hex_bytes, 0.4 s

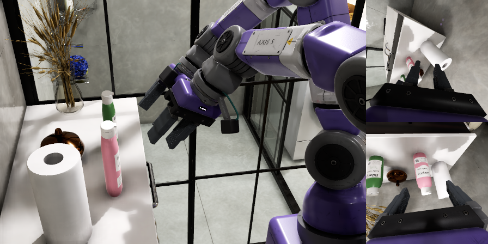R -71 574 879, -65 69 -32, 39 -5 -92, 94. L -35 495 674, -60 80 0, -74 -55 -38, 35. Camera 791, 0 56 83, 100 0 0

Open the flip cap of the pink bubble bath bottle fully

8FC77F9967B85EF77200062474397F723677B599FB
